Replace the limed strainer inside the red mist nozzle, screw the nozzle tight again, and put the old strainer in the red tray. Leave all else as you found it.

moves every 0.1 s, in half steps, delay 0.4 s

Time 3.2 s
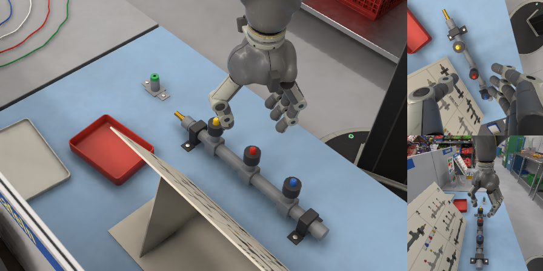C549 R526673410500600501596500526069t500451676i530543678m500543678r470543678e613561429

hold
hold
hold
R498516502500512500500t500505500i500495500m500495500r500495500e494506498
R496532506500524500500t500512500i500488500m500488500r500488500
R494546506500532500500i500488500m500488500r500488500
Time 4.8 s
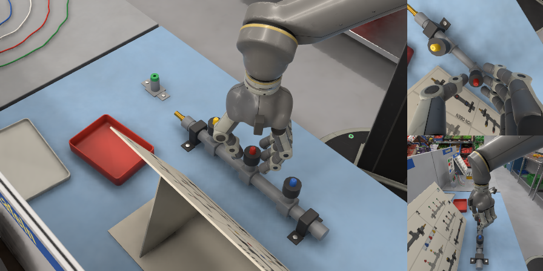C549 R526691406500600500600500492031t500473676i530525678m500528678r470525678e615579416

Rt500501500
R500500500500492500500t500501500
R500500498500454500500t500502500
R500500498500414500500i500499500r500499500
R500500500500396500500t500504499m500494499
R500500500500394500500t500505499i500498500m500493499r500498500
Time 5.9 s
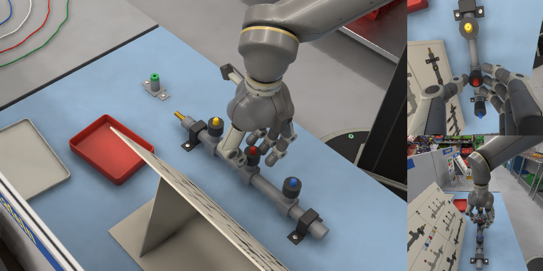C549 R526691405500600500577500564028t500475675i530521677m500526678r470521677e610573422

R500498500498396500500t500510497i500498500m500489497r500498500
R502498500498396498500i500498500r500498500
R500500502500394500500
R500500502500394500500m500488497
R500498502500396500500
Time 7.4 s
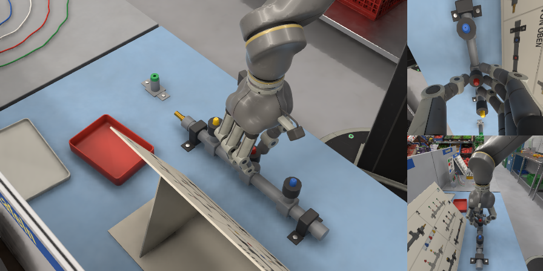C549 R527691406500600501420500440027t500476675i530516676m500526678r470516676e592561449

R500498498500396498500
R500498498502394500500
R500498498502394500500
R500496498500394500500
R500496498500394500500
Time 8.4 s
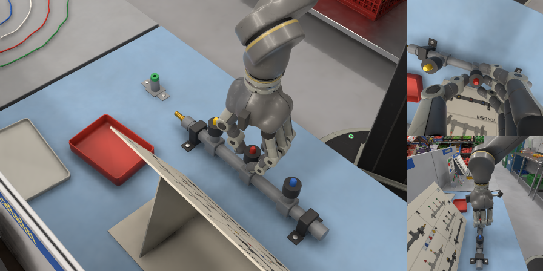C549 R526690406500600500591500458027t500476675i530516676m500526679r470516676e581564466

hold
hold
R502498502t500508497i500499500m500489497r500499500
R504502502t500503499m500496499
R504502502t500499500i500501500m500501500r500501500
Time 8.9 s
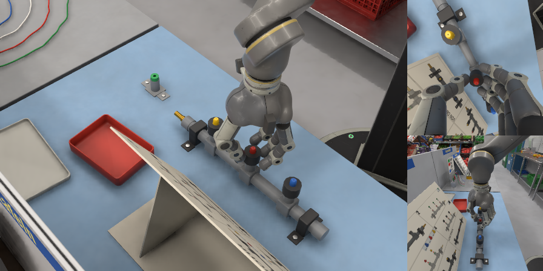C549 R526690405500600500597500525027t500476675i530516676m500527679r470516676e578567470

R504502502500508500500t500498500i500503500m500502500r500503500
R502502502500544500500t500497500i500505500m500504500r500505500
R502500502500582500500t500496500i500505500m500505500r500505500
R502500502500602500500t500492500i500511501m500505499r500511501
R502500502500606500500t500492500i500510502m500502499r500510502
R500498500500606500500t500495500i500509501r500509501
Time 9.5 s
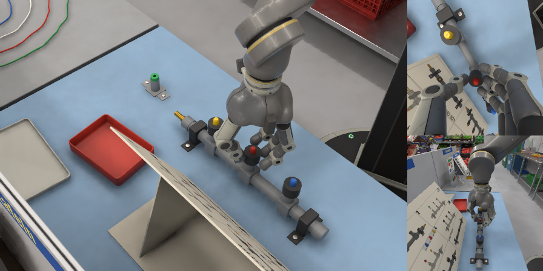C549 R526690405500600500598500522030t500474676i530517676m500528679r470517676e578566470

R500500500502606500500t500498500i500505501r500505501
R500500500502606500500
R500500500500606500500
R500498500500604502500m500499500
R500498500500604500500
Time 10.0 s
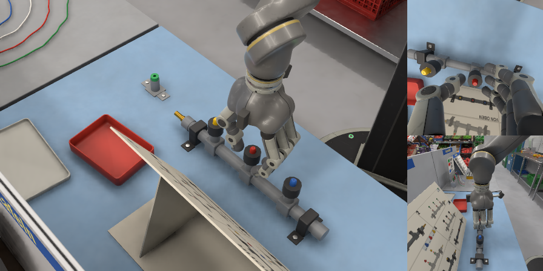C549 R527690406500600500575500434043t500466676i530529677m500532678r470529677e582563464

R502500500500606500500e516498479
R502500500500606500500
R500500500500606500500
R500500500500606500500
R500500500500606500500
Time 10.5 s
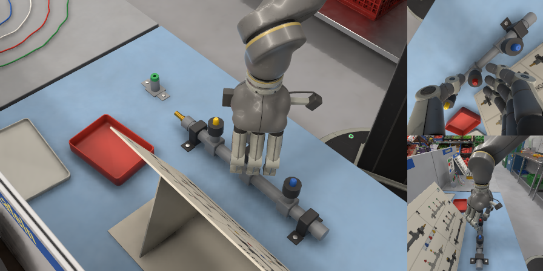C549 R527690406500600500483500402043t500466676i530531678m500532678r470531678e588562456

R500500500500606500500
R502500500500606500500
R502500500500606502500
R500500500500606502500
R500500500500604500500
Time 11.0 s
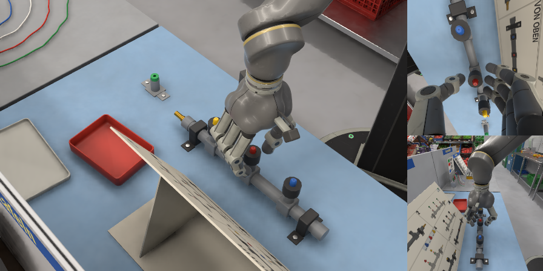C549 R527690406500600500406500465042t500466676i530531678m500531678r470531678e593561448

R500500500500604500500
R500500498500606500500
R500500498500606500500
R500500500500604500500
R500500500500606500500
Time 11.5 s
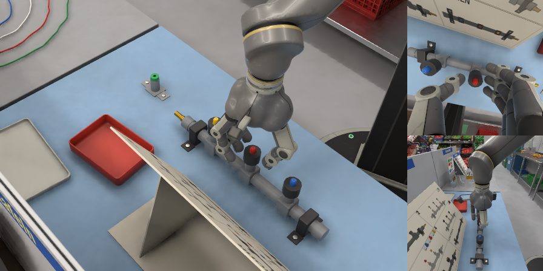C549 R527690406500600500422500563042t500466676i530531678m500531678r470531678e600563439

R500500500500606500500
R500500500502606500500e520520468
R498500502502606500500
R498500500500604502500
R500502500500604500500
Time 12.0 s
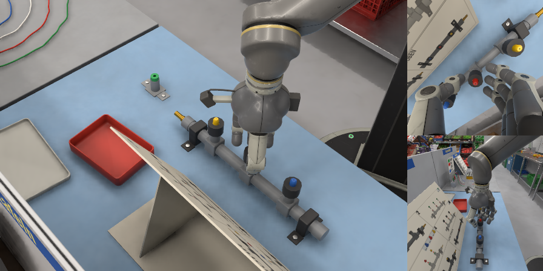C549 R527690406500600500515500599042t500466676i530531678m500531678r470531678e606567429

R500500500500606500500
R500500500500600500500
R500500500500564500500
hold
R500500500500502500500
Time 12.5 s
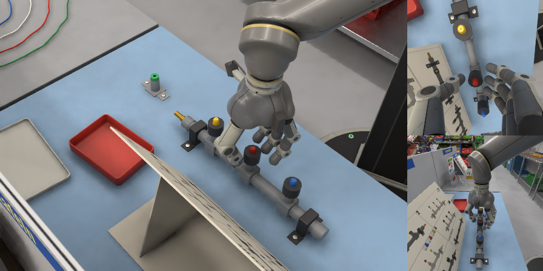C549 R527690406500600500593500537042t500466676i530531678m500531678r470531678e612574420

hold
Rt500503500i500497500m500497500r500497500
Rt500511500i500489500m500488500r500489500
R496500502t500512500e502508496
Rt500501500i500499500m500499500r500499500
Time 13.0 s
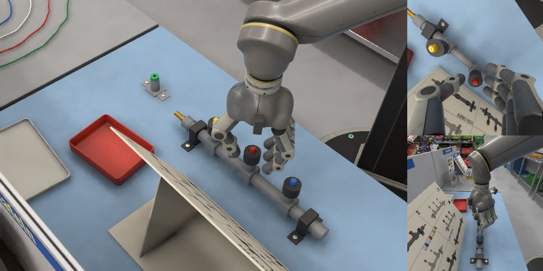C549 R526690406500600500599500488042t500466676i530531678m500531678r470531678e615579416

Rt500502498i500501499m500498498r500501499
Rt500506497i500500499m500495497r500500499
Rt500510496i500496498m500493497r500496498
R500500500500492500500i500497499m500493498r500497499e504506496
R500498500500480500500t500509497i500496499m500491498r500496499e504504496
R500498500500448500500t500508498
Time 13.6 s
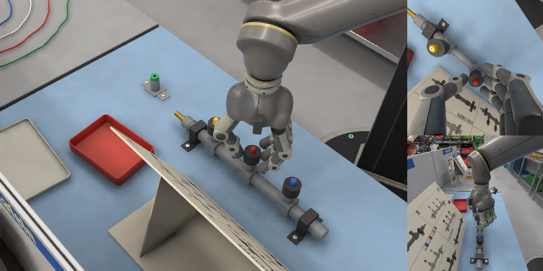C549 R526690406500600500599500489031t500472676i530524678m500527679r470524678e615580415

R502498498500412500500
R502498498500398500500m500490498
R502498500500394500500t500508498i500499500m500489498r500499500
R502498500500394500500
R502500500500396500500t500509497i500499500r500499500
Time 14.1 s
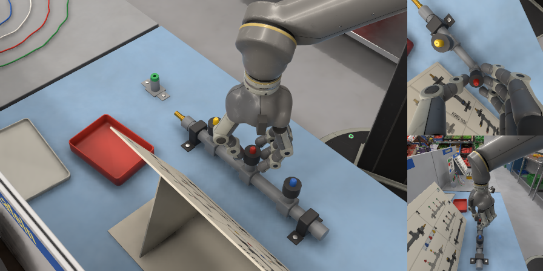C549 R526691406500600500600500510028t500476674i530520676m500527678r470520676e615579416

R502500500500396500500i500499500m500489497r500499500
R502498500500394500500
R502500500498396500500i500499500r500499500
R502500502498396500500
R502498502500396500500
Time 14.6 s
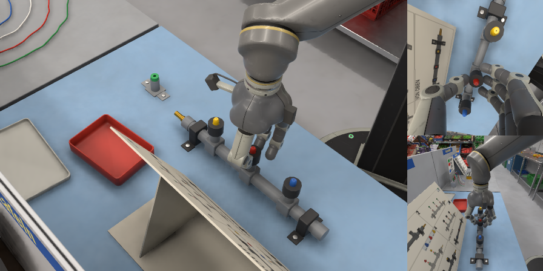C549 R526690405500600500544499590028t500476675i530519676m500527679r470519676e609571424

R502500502500394500500
R500500502500394498500
R500498502500396498500
R500500502500396500500
R500500502498394500500
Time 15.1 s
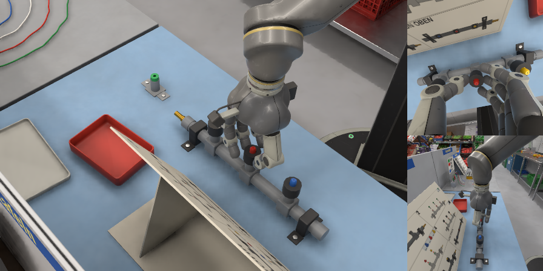C549 R527690405500600500446499584028t500476675i530517676m500527679r470518676e604565433

R500498502500396498500
R498500502500396498500
R498500502500396500500
R498498500500394500500
R498500500500396498500
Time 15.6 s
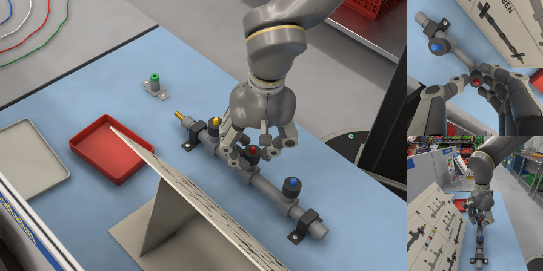C549 R527690406499600500400499497028t500476675i530517676m500527679r470517676e597561442

R498500500500396498500
R498500500500396500500
R498500500500396500500
R500498498500394500500
R500498498500394500500
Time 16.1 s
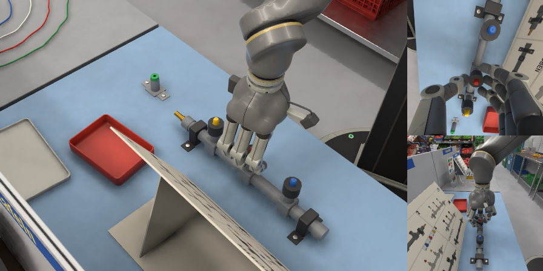C549 R527690406500600500450500413028t500476675i530517676m500527679r470517676e591561451

R500496498502396500500
R500496498502396500500
R500496498500396500500
R500494498500396500500
R500494498500396500500e477514536
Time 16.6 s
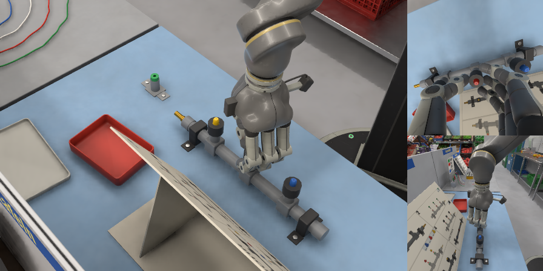C549 R526690406500600500548500413028t500476675i530517676m500527679r470517676e585562460

R500492498500400500500
R500492500500436500500t500509497m500488496
R502494500500478500500
hold
hold
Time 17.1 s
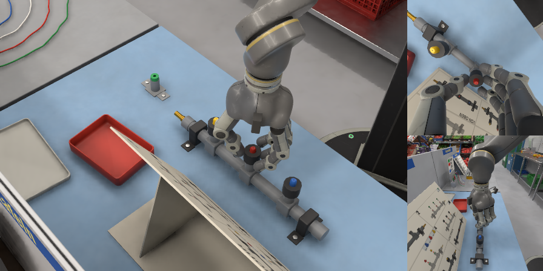C549 R526690406500600500600500495028t500476675i530517676m500527679r470517676e580565467

R502500500t500507498m500490497
R504504502t500503499m500496499
Rt500499500i500501500m500501500r500501500
R504502502500508500500t500498500i500502500m500502500r500502500
R504502502500544500500t500497500i500504500m500504500r500504500
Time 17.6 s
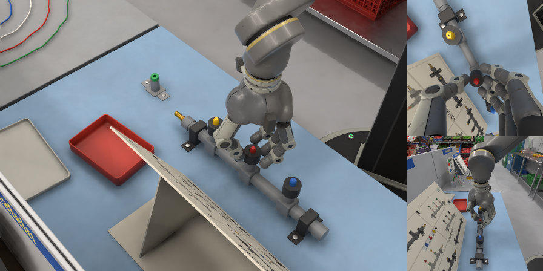C549 R526689405500600500597500524028t500476675i530517676m500527679r470517676e578566470

R502502502500582500500t500496500i500505500m500505500r500505500
R502500500500600500500t500493500i500510501r500510501
R500500500500604500500i500509502m500501500r500509502
R500500500500606500500i500508502r500508502
R500500500500606500500m500499499
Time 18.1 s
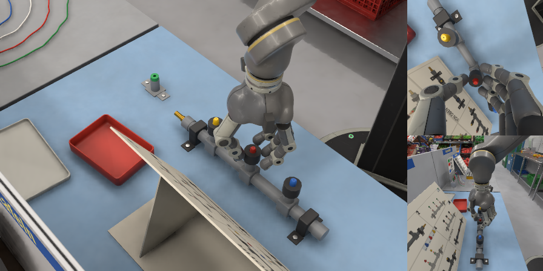C549 R526690406500600500600500509033t500473675i530519676m500529679r470519676e579565469

R500498500500604500500
R500498500500604500500
R500500500500606500500t500500501i500501500r500501500
R500500500500606500500e516496477
R502500500500604500500
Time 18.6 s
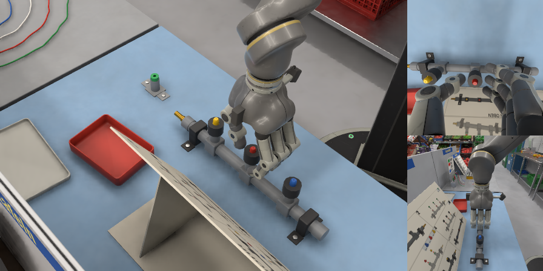C549 R527690406500600500561500421042t500466675i530530678m500532679r470530678e584563461

R502500502500604500500
R500500500500606500500
R500498500500606500500
R500498500500604500500
R502500500500604500500
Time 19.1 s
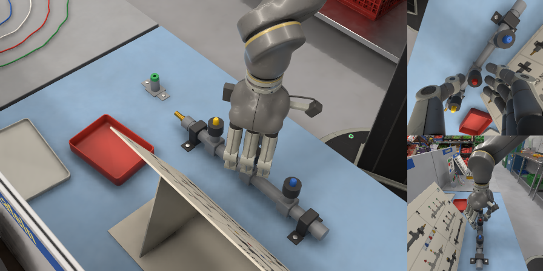C549 R527690406500600500463500407042t500466676i530531678m500532678r470531678e589561454

R502500500500606500500
R500500498500606500500
R500500500500604500500
R500500500500604500500
R500500500502604500500
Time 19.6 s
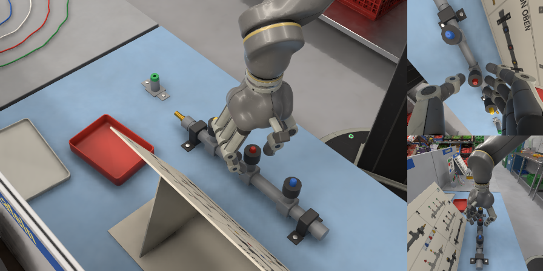C549 R527690406500600500401500484042t500466676i530531678m500532678r470531678e595561446

R500500498502606500500
R500500498500606502500
R500500500500604502500
R500500502500604500500e520516472
R500502500500606500500
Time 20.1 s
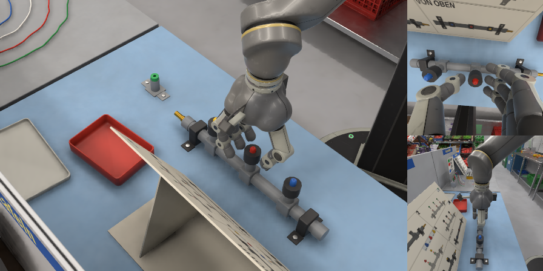C549 R527690406501600500435500576042t500466676i530531678m500532678r470531678e601564436

R498500500500604500500
R500500500500604500500
R500500502502606500500
R500500502502604500500
R500500500500604500500
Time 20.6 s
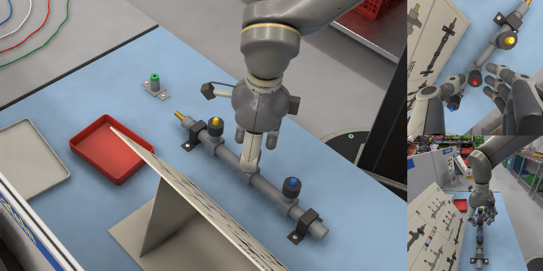C549 R527690406500600500533500594042t500466676i530531678m500532678r470531678e608568427

R500500500500600500500
R500500500500564500500
R500502500500522500500
hold
hold
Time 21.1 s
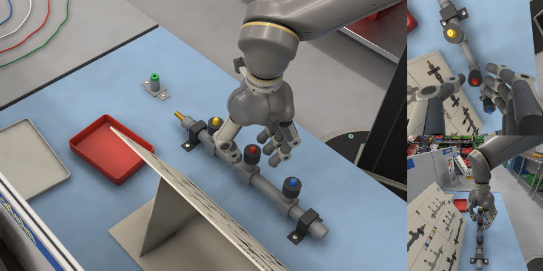C549 R527690406500600500598500521042t500466676i530531678m500532678r470531678e614576418

R498500500t500504500i500497500m500497500r500497500
R496500500t500512500i500488500m500488500r500488500
Rt500509500i500493500m500492500r500493500
Rt500504499i500498500m500498500r500498500
Rt500504497i500500499m500498498r500500499
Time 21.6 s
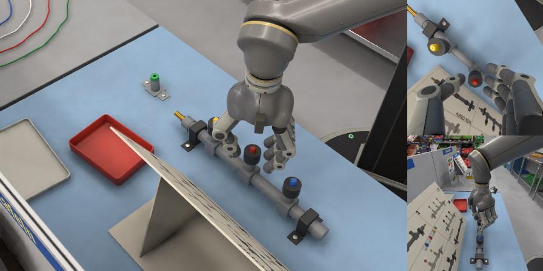C549 R527690406500600500600500492042t500466676i530531678m500532678r470531678e616579415

Rt500509496i500498498m500495498r500498498e506506494
R500500500500492500500e507512489
R500498500500476500500t500509497i500495499m500491498r500495499
R502498500500442500500
R502498498500410500500t500508498
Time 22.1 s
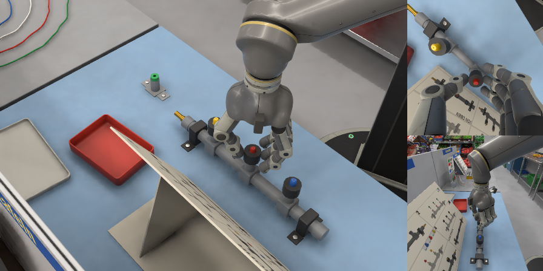C549 R526690406500600500600500492030t500474676i530525678m500527678r470525678e615580416

R502498498500398500500t500509498m500491498
R502498500500396502500i500499500r500499500
R502498500500396500500i500499500m500490498r500499500
R504498500500396500500t500509497i500498500m500489497r500498500
R502500500500396500500t500510497
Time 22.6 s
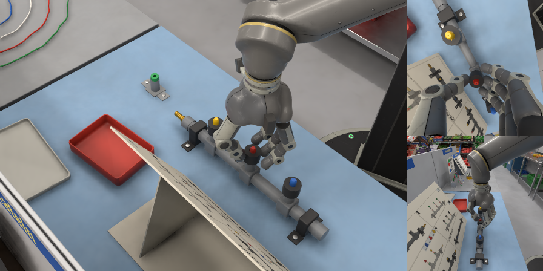C549 R526690405500600500594500534027t500476674i530519676m500527678r470519676e614577417

R502500502500396500500
R502500502500396500500m500488497
R502500502500396500500i500499500r500499500
R502498502500396498500
R502500502500396498500
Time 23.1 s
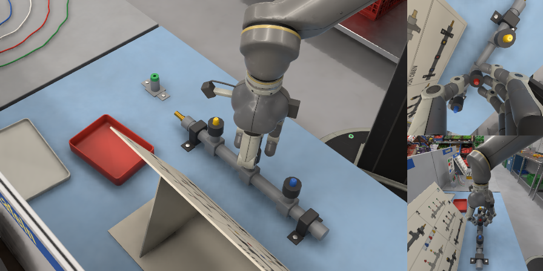C549 R527690405500600500520500598027t500477675i530518676m500527678r470518676e609569426

R500500502500396500500
R500500504498396500500
R500500504500396500500
R498500502500396500500
R498500502500396498500
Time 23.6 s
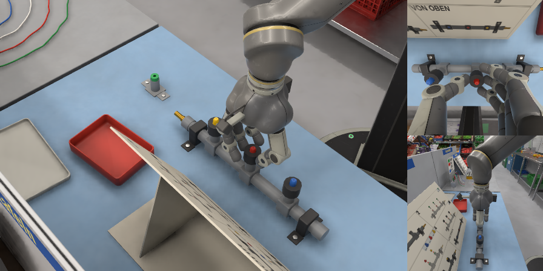C549 R527690405500600501427500568026t500477675i530516676m500527678r470516676e602564435

R498500502500396498500
R498500502500396500500
R498500500500396500500
R498500500500396498500
R498500500500396498500
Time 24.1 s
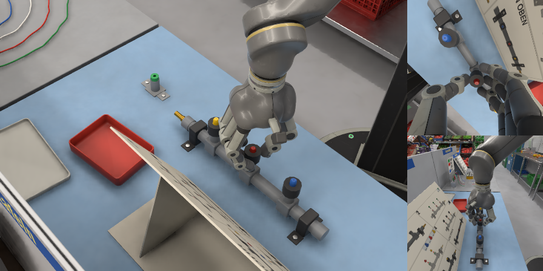C549 R527690406500600500404500474026t500477675i530516676m500527678r470516676e596561444

R498500498500396500500
R498500498500396500500
R498498498500396500500
R498498498500396500500
R500498498500394500500
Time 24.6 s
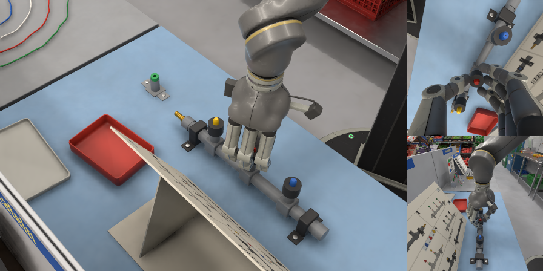C549 R527689406500600500472500404026t500477675i530516676m500527678r470516676e590560453

R500496496500396500500
R500496496500398500500
R502494498500396500500
R502494498502396500500t500510497m500487496e476514534
R500498498500404500500
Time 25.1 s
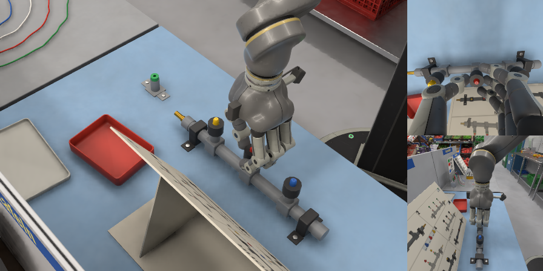C549 R526689406500600500567500426027t500477675i530516676m500527679r470516676e585562461

R498500500500442500500
R500500500500480500500
hold
hold
R500488500
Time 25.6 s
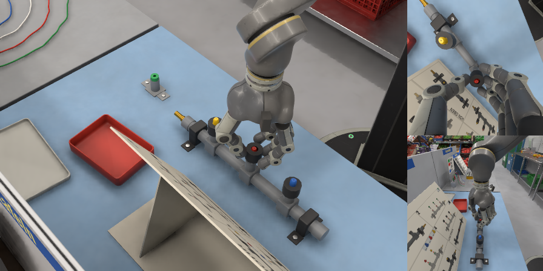C549 R526688405500600500599500516026t500478675i530516676m500528679r470516676e579565469

R500472500i500499500m500485496r500499500
R502460500
R502460502
R515474515500502498500
R530492530502506498500
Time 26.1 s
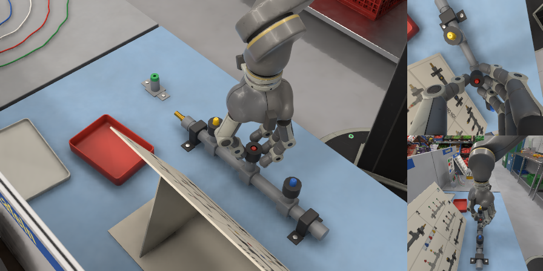C549 R526687405500600500597500524026t500478675i530516676m500528679r470516676e579565470

R550520546502510496500
R562548557502512494500
R563570559502512494500
R554582552500512494500
R539586535500510496500
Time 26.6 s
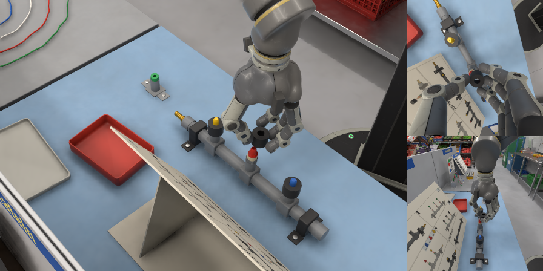C549 R529680409500600500597500522026t500478675i530515676m500528679r470515676e583558473

R522582520
R509558507500502498500
R502532502
R500516502
R500510500
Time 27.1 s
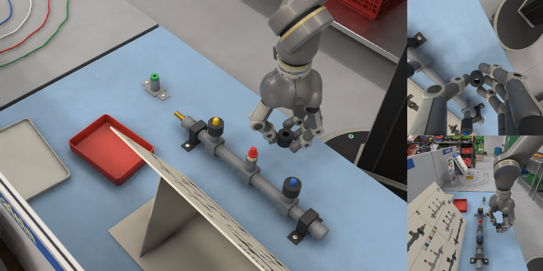C549 R545699423505600500599495511026t500478675i530515676m500528679r470515676e582558477

hold
hold
hold
Rt500506498m500488497
R502498500t500502499m500496499
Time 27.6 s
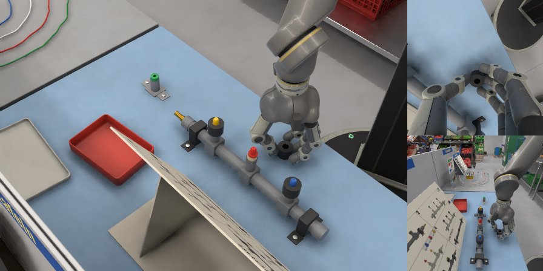C549 R546709424506600500599494510026t500478675i530515676m500528679r470515676e578564475

Rt500499500i500501500m500501500r500501500
R500496500t500498500i500502500m500502500r500502500
R500490500t500497500i500504500m500503500r500504500
R500482500t500496500i500505500m500504500r500505500
R500472500t500490500i500512501m500507499r500512501
R498462498500502500500i500512501m500503499r500512501
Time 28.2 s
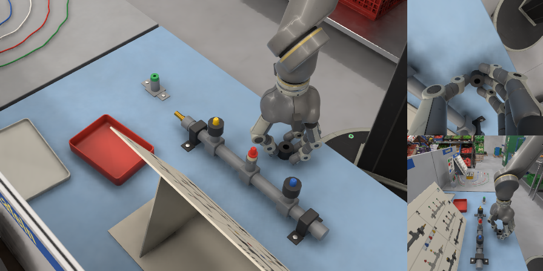C549 R546708424506600500599494510028t500477675i530515676m500529679r470515676e578563475

R487446487500510500500i500510501m500499499r500510501
R470432474502524500500i500505501m500496499r500505501
R455428457502546498500m500497500
R444430446500564498500i500501501m500498500r500501501
R440440444500572498500
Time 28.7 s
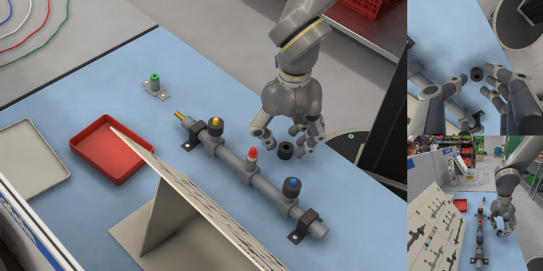C549 R546702424506600500599494510042t500470675i530526677m500535679r470526677e581560477

R444450448498570498500
R459470463498552498500
R474486478500532500500
R489496489500514500500
hold
